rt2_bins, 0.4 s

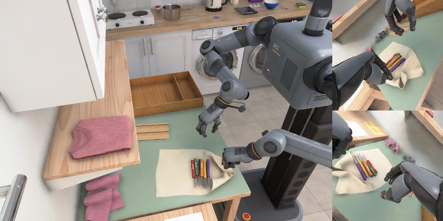R 404 12 941, -2 0 -100, 98 22 -2, 30, tips 17 24 124, 26 70 125, 6 70 124, -13 40 67. L 371 183 909, 9 -4 -99, -91 41 -10, 0, tips 12 -53 118, 23 -36 117, 6 -45 64, -14 -43 57. Base. Camera 681 720 1699, -9 -76 -64, -99 16 -5

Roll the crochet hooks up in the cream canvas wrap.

0 143 120 133 126 137 124 174 128 128 128 128 128 128 128 128 128 128 128 128 124 130 126 125 124 146 255 128 128 128 128 128 128 128 128 128 128 128 128 128 128 128
